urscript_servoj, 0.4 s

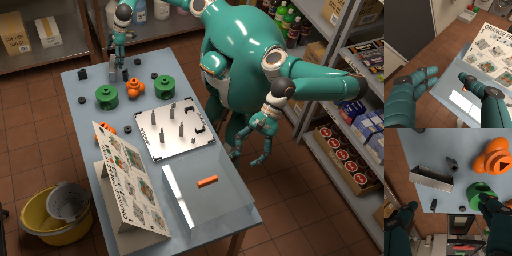R joints 51 84 -32 119 -102 91 146, 436 -362 156, 30 -9 -95, 18 98 -4, 117, tips 0 -68 146, 12 66 147, -12 67 147. L joints 75 119 -46 112 -86 71 -49, 425 502 379, 64 20 -74, 31 -95 1, 39, tips 0 29 146, 12 -27 147, -12 -27 147. Torso joints 487. Base. Camera 977 906 1376, -38 -47 -79, -80 60 3
servoj([0.8915, 1.4611, -0.5527, 2.0802, -1.7777, 1.5811, 2.5536]) # right
rq_move(18) # right
set_thumb([0.000, -0.068, 0.146]) # right
set_index([0.012, 0.066, 0.147]) # right
set_middle([-0.012, 0.067, 0.147]) # right
servoj([1.3173, 2.0737, -0.7971, 1.9521, -1.5061, 1.2423, -0.8596]) # left
rq_move(175) # left
set_thumb([0.000, 0.029, 0.146]) # left
set_index([0.012, -0.027, 0.147]) # left
set_middle([-0.012, -0.027, 0.147]) # left
set_torso([0.487])
set_base([0.000, 0.000, 0.0000])

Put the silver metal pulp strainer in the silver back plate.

servoj([0.9110, 1.4672, -0.5386, 1.9958, -1.6882, 1.6294, 2.5565]) # right
rq_move(0) # right
set_thumb([0.000, -0.084, 0.140]) # right
set_index([0.012, 0.083, 0.141]) # right
set_middle([-0.012, 0.082, 0.141]) # right
rq_move(174) # left
set_index([0.012, -0.028, 0.147]) # left
set_middle([-0.012, -0.028, 0.147]) # left
set_base([0.000, 0.000, 0.0002])
